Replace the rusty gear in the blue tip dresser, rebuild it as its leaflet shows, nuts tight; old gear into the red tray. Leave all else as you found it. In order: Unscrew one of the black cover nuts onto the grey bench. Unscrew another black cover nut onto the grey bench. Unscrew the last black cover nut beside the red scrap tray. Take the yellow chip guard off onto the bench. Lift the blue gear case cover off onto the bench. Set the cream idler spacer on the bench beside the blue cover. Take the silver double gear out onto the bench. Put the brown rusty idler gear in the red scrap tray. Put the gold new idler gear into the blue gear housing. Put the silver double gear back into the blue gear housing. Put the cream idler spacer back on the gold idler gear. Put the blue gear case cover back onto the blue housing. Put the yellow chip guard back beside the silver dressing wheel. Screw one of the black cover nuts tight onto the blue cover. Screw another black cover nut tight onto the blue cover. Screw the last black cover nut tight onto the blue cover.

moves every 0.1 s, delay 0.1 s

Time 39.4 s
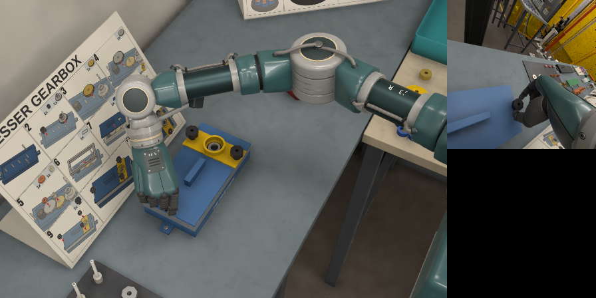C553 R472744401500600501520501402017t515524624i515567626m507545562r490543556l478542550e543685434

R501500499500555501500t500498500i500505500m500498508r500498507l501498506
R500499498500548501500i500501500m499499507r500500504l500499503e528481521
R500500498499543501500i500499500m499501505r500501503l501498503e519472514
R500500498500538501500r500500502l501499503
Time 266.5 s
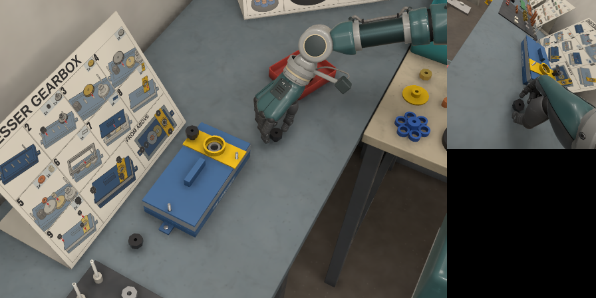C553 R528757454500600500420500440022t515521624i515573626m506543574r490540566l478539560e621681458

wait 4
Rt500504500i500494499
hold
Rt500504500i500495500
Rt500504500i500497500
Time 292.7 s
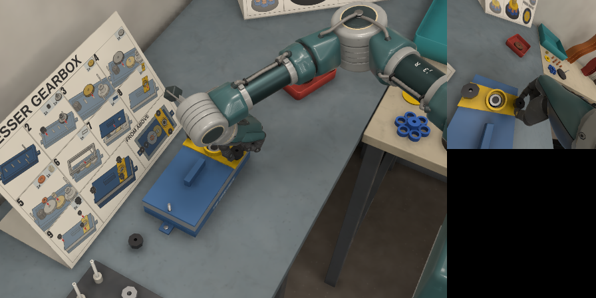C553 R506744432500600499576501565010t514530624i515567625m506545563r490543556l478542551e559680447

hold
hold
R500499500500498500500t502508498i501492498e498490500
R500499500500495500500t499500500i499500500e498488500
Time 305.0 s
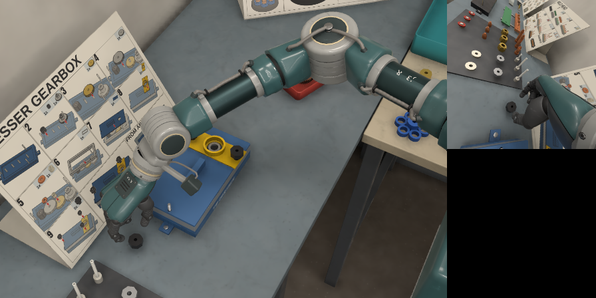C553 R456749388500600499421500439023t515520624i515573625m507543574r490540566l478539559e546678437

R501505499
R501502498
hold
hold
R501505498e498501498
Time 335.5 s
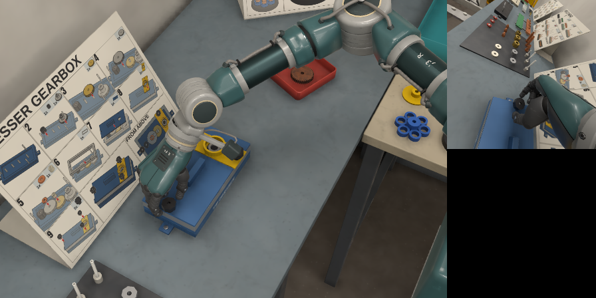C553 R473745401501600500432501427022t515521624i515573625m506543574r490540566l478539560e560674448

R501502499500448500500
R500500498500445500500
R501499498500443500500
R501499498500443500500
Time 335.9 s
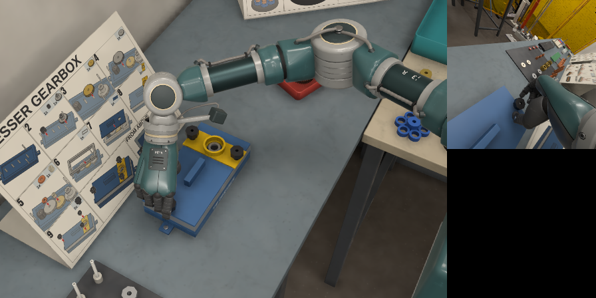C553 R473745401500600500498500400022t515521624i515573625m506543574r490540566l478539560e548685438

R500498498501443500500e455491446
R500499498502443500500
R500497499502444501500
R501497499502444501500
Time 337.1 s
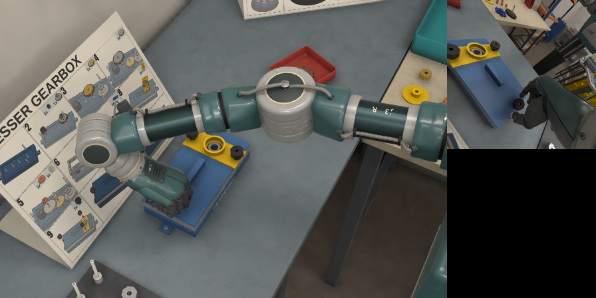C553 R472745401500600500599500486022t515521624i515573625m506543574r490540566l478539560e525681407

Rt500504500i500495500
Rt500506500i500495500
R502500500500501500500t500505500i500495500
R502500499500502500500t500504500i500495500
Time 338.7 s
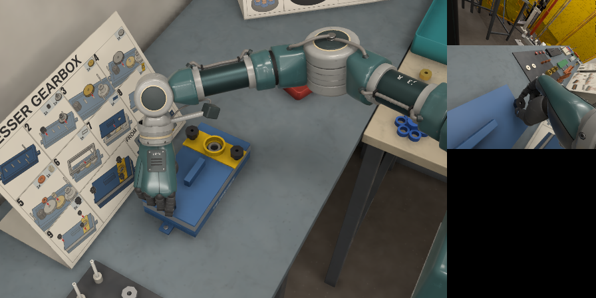C553 R472746402501600502490502400008t513532623i516566625m506544566r490541558l479539553e547686437

R500498498500549501500e531484525
R500498498500541501500t509542477m500501498r500501498l500501499
R500498498500537501500
R499498498500535501500
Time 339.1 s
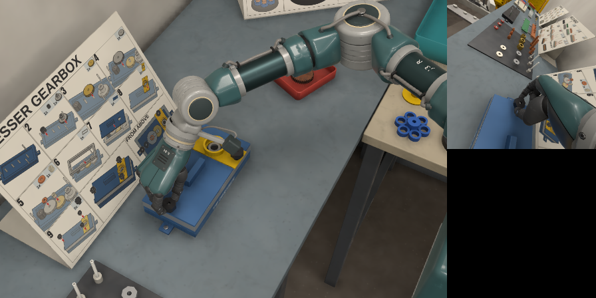C553 R473746401501600500429501429008t514532624i515566625m506544563r490542557l478541551e561681448

R499498498500533501500e502476503
R500499498500532500500
R500499498500531500500
R499499499500534500500
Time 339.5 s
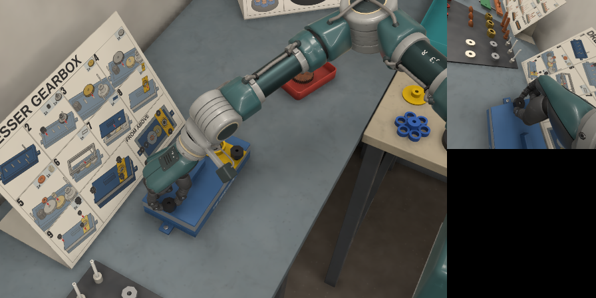C553 R473746401501600500405501470009t516531624i515566625m506545563r490542556l478541551e563672450

R499498499500539500500
R499498499500544500500e485509490
R499499499501550500500
R498499499501555500500e468510477
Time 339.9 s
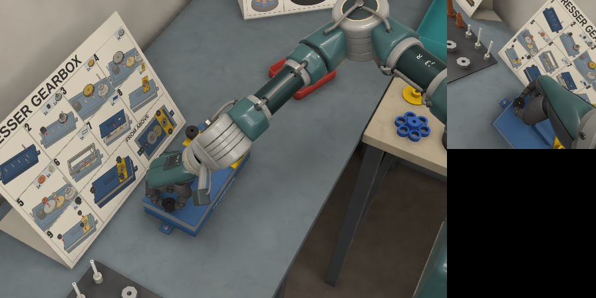C553 R473746401501600498404501527009t516531624i515566625m506545562r490542556l478541551e560675448

R499498500501548500500
R499498500501537500500
R499498500501530500500
R499498501501529499500e481505482
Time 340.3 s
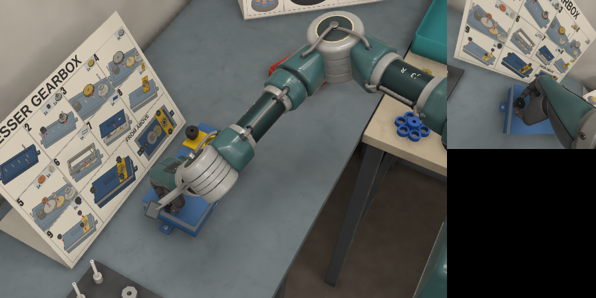C553 R473746401499600499438501579009t515531624i515566625m506545562r490542556l478541551e549679439

R499498501501529499500
R500498501501529499500
R500498501500528499500
R500499501500528499500e485505482
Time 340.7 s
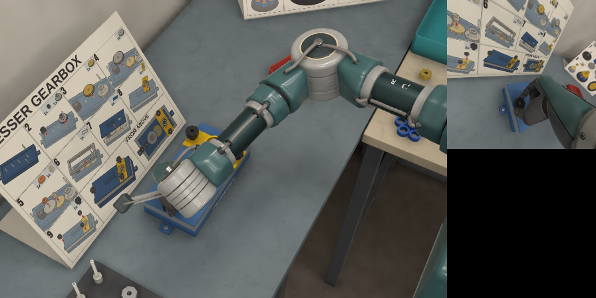C553 R472746401499600499475501597009t515531624i515566625m506545562r490542556l478541551e541682432

R501499501500529499500e484497481
R501498500500529499500e484490481
R501499500501529499500e484487481
R501499500500529499500e485489481
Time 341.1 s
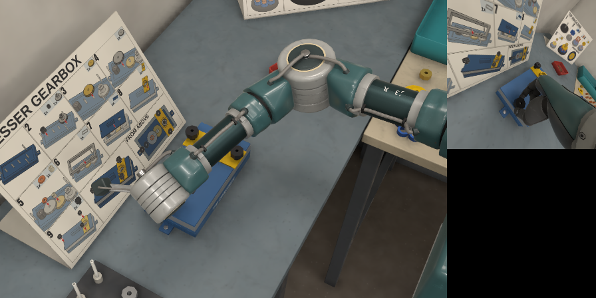C553 R472746401499600499516501599009t514531624i515566625m506545562r490542556l478541551e535682424

R502498501500528499500e488493482
R502499501500528498500e489494483
R503499500500529498500e490493483
R503498500499528499500e491496484
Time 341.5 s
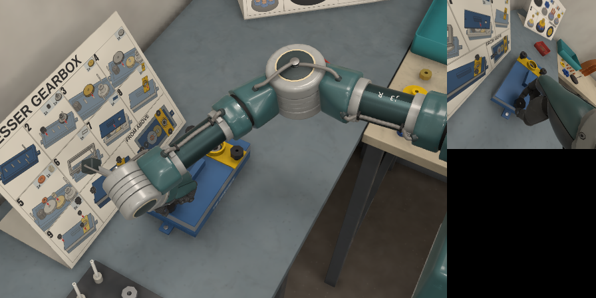C553 R472746401499600500554500584008t511532623i516566625m506545562r490542556l478541551e530678417

R503499500499518499500
hold
R504498499500502499500
hold
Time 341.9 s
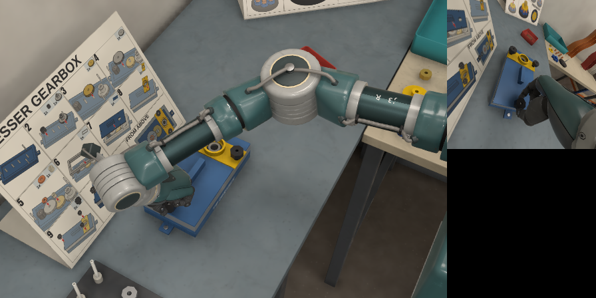C553 R472746401498600501570501571008t509532623i516566625m506545562r490542556l478541551e528677413

Rt514543477r499501500l500501500
R502499499500500500500
hold
Rt515543477
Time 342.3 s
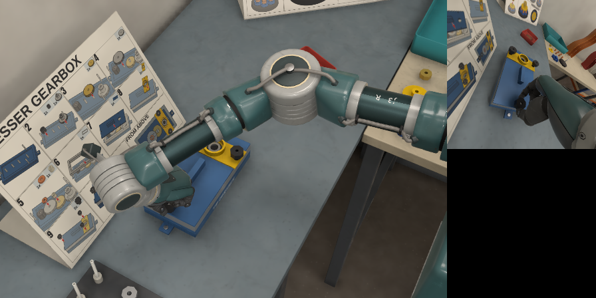C553 R472746401498600501570501571008t509532623i516566625m506545562r490543556l478542551e528677413

hold
R501500499500500500500
Rt515543476i509455474
hold
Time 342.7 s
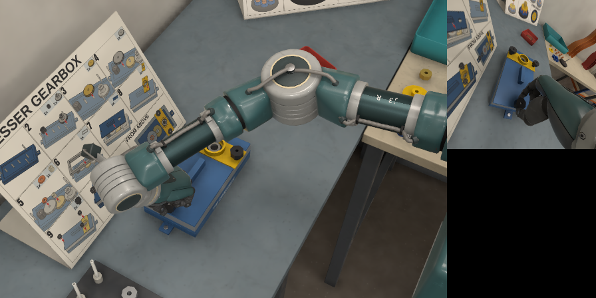C553 R472746401497600502570501571008t510532623i516566625m506545562r489543556l478542551e528677413

hold
hold
R502499499499501499500t509524492i504475491
R503498499499501498500t499500500i500499500
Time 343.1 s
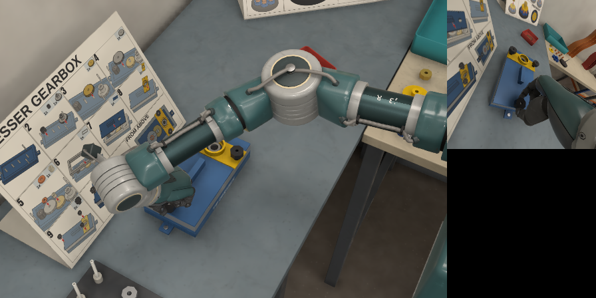C553 R472746401498600501570501571008t511532623i516566625m506545562r489543556l478542551e528677413

R503499499499501499500t499499500i499501500
R502499499t499500499i498502500
Rt500500499i499502500
R501497499t500499499i500503500
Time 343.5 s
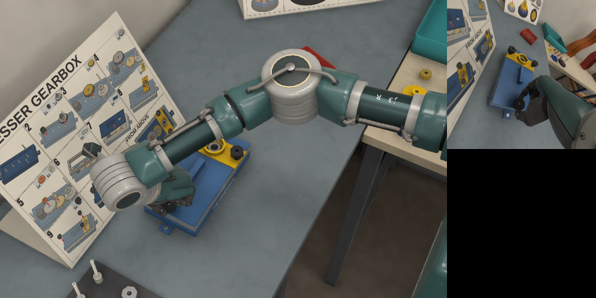C553 R472745401499600500571501571013t510528624i516568625m506545562r489543556l478542551e528677413

R501487499t502490500i499509500m500499504r500499502l501498502
R501475498500499500500t504483500i499514500m500499506r500498506l500499503
R504465496500494500500t504482501i499516500m500501507r500499505l501498505
R509461494500486500500t503490501i500509500m500500506r500499503l500499503
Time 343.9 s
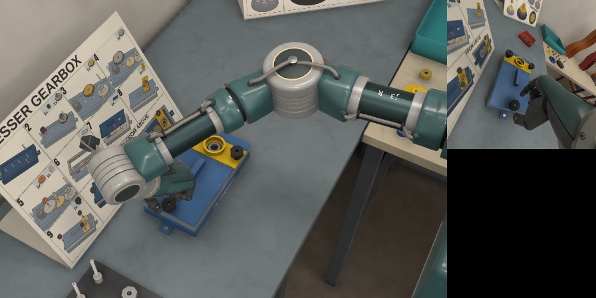C553 R472738401499600500570501572030t513516624i515579625m506544567r490541560l478541554e528674414

R519466488500473500500i500502500m500500505r500500502
R528475484501460500500m500499504r500500502l500500502
R532482481501453500500t500501500e518430513
R532486480500451499500r500500502e520429510
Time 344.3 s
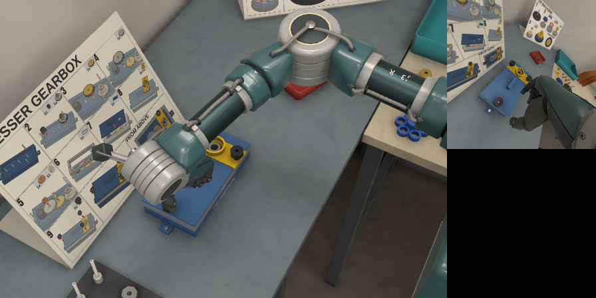C553 R481726396498600500530501595040t515509625i515584625m506544573r490541563l478540557e533665423

R529488483500460499500r500500502l501500502e520461512
R521493487500470499500
R510496493500484500500r500500501
R503498496500494500500r500499501l500499501
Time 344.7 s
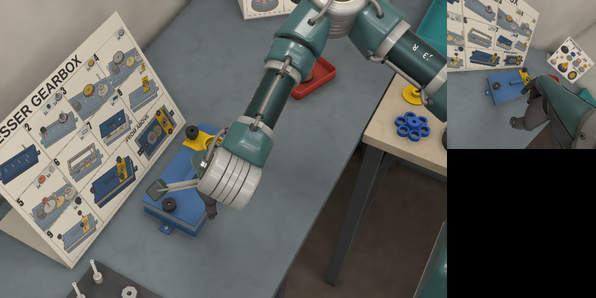C553 R492721390499600500477500597039t515510625i515584625m506543574r490541565l479540559e541644428

hold
hold
R501495499t500501500i500498500
R499490500500498500500t500507500i500493500
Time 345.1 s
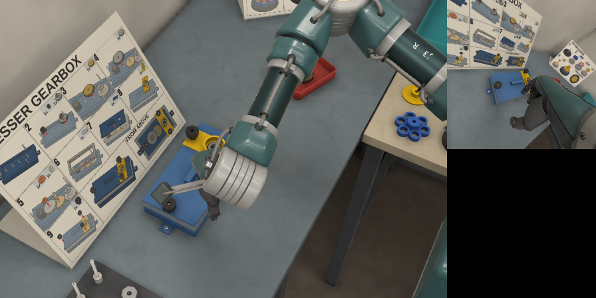C553 R492721389499600499475500597039t515510625i515584625m506543574r490540566l478539560e542644429

R490486505500488500500t501500500i500499500
R480486511500476500500t501513499i501488499m500500499r500500499l501501499
R471490517500465500500t500501500i500498500m500500501r501500500l501500500e522496520
R467498519500459500500t500503500i500495500e524502523
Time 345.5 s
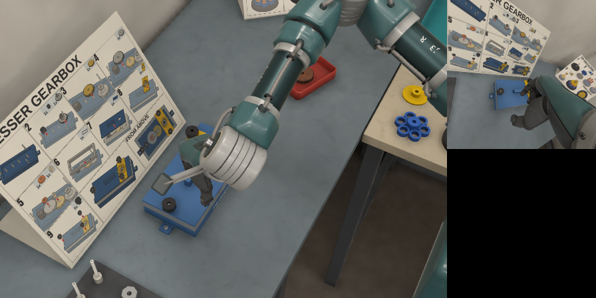C553 R486716393500600499452501588027t515517624i515575625m506543574r490540566l479539559e546641432

R468510519501459500500t500507499i500492499m500501500e521512523
R472522516501465501500t502524495i503476494m500500497r500500498l500500498e514520519
R482535510500478501500t500501500i500499500m499500500r499500500l500501500e504525511
R493545503500491501500i499509502m500500501e496528505
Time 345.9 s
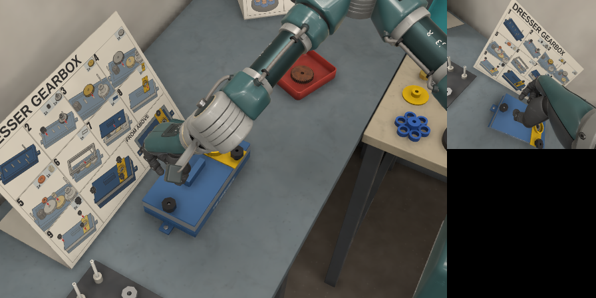C553 R473721401501600500414501550005t516531622i517560622m506544573r491540565l479539559e554645440

R499546499i498514503l500500501e492528501
R500540498e493525500
R501534498e494521499
R501526499
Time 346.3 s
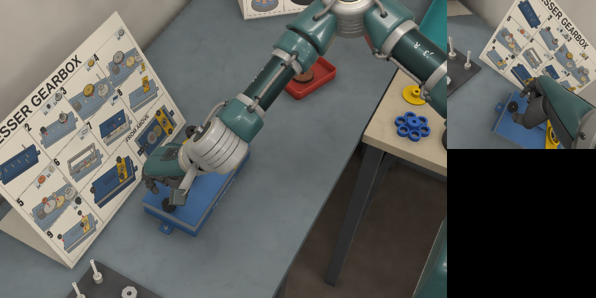C553 R472740401500600500412501547024t515520624i515574626m506544574r490540566l479539560e551656441

R500515499
hold
hold
hold
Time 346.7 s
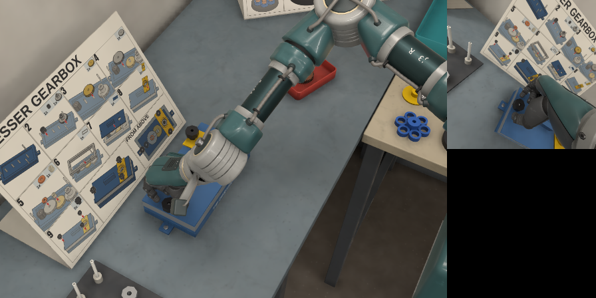C553 R472745401500600500412500547024t515519624i515574626m506544574r490540566l479539560e550661441

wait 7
Rt500505500i500494500
hold
Rt500505500i500494500
Rt500504500i500494500
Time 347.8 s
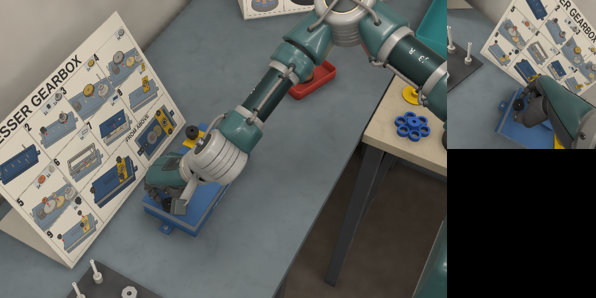C553 R472745401500600500412500547018t515524624i515569626m506544574r490540566l479539560e550660441

Rt500504500i500494500
Rt499501500i500494500
Ri500497499
Rt501519494i503481493m500500498r500500499l500500499
Rt504536485i507466483m500500497r500500497l501500497
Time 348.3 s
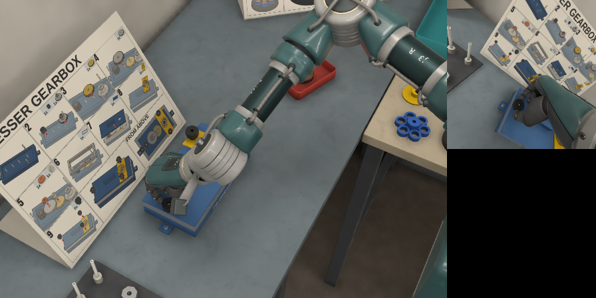C553 R472745401500600500412500547014t515525625i515564626m506544574r490540566l479539560e550660441

Rt506546476i509457474m500500497
R500499499m500500497r500500497l501501497
Ri510457474m500500497r500500497l501500497
Rm500500497l500500498
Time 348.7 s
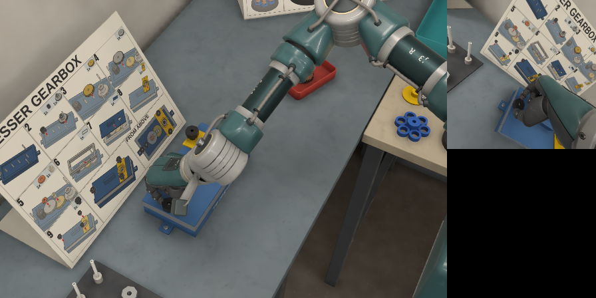C553 R473745401500600500412500547010t515528624i516563625m507544570r490540562l479540556e550661441

Ri510456473m500500497r500500497l500500498
hold
R499499499500502500500m500500497r500501497l500501498
R500499499500505500500
R500499499500509500500m500500497l500501498
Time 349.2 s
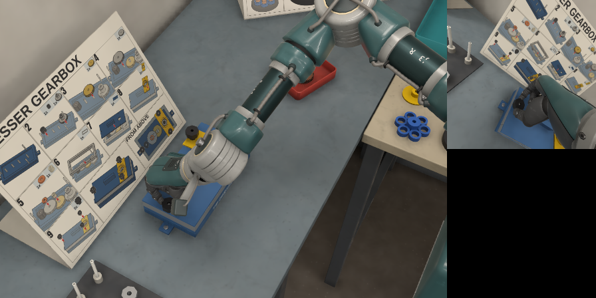C553 R472745401500600500412500548010t515529624i515563625m507544567r490540559l479540553e550661441

R500499499500515500500
R500499499500519500500t507543477i510456473m500501498r500501499l500501499
R500499500500519500500e488502489
R500499500500519500500
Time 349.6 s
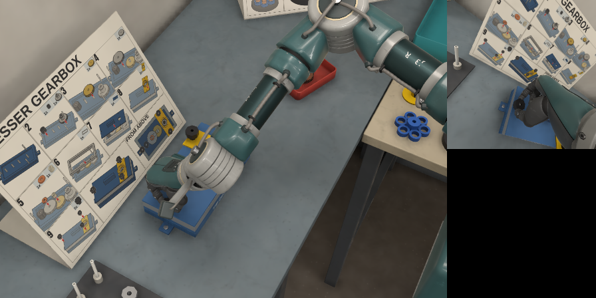C553 R472745401500600499423500564010t511529623i516563625m507545564r490541557l478541552e547662438

R501499500500520500500t513543477r500501499
R501499500500520499500
R502499500500519499500
R502499499500517499500t517543477r499501499
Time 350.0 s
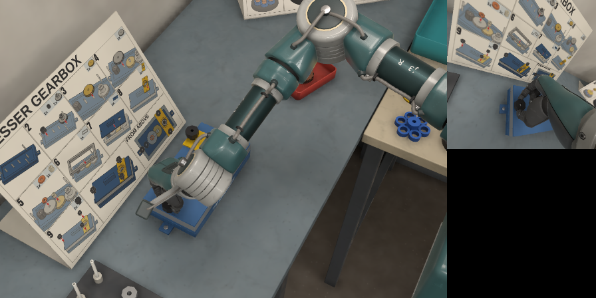C553 R472745401499600499444501583009t507529623i517563625m507545563r490542556l478542551e542664434

R502499499501512499500e492501491
R502499499501508500500
R502499499500507500500t518544476i508458474
R502499499500507499500
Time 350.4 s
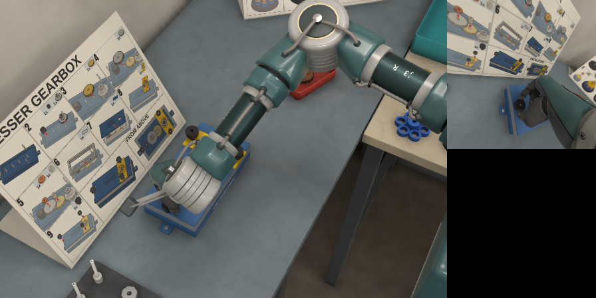C553 R472745401499600500460500592009t507529623i517563625m507545563r489543556l478542551e539665430

R501499499500499500500t519544476
hold
hold
Rt519544476i509458475
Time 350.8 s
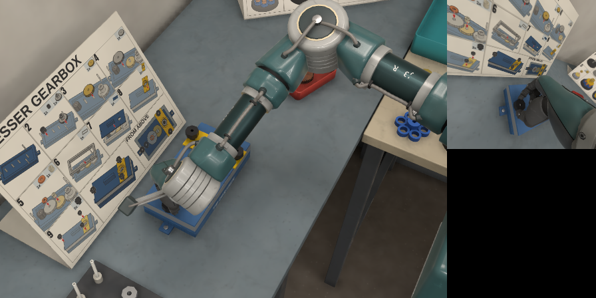C553 R472745401499600500461500592010t509529623i517563625m507545563r489543556l478542551e539665430

hold
R501499499500501500500t518539481i507462480
Rt507518495i502483494
Rt498500500i501500500
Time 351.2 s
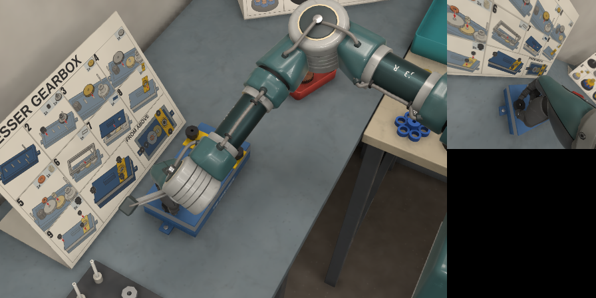C553 R472745401499600500461500592010t510529623i516563625m507545563r489543556l478542551e539665430

Rt499499500i501501500
Rt500499499i501502500
Rt500499499i500502500
R500499498t501496500i500504500m500500501r500500501
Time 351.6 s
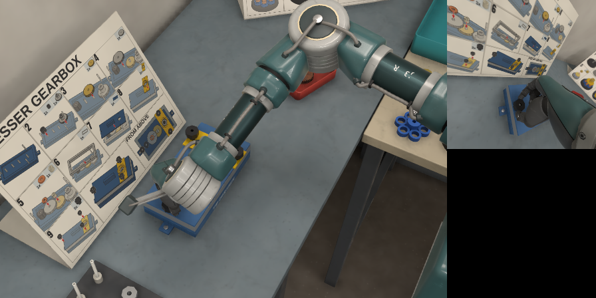C553 R472745401499600500462500592014t509526624i517565625m507545563r489543556l478542551e539665430

R500490498t503490501i499511500m500499505r500499502l500500503
R500478498t505487501i499515500m500498507r500498506l501498505
R504468497t505487501i499515500m500498508r500499504l500499503
R508464495t503492500i499508500m499500506r500499506l501498505e505478503
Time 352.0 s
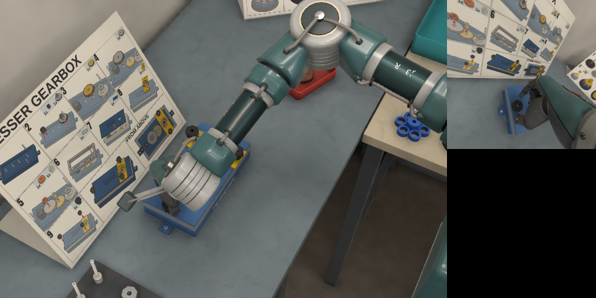C553 R472741401499600499462500592027t511517624i516576626m507544568r490541558l478541554e539663431

R517466489r500499505e506478503
R526471484e507481503
R532479480501500499500m500500501l500500502
R534483479
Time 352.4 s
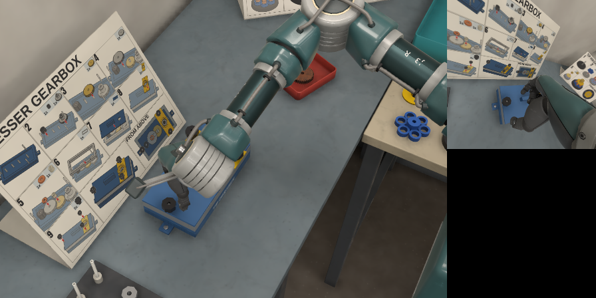C553 R479727397498600500462500593039t514510624i515584626m506544573r490540565l479539559e542654433

R529488482
R521492486500500499500
R512497492l501500500
R505499496
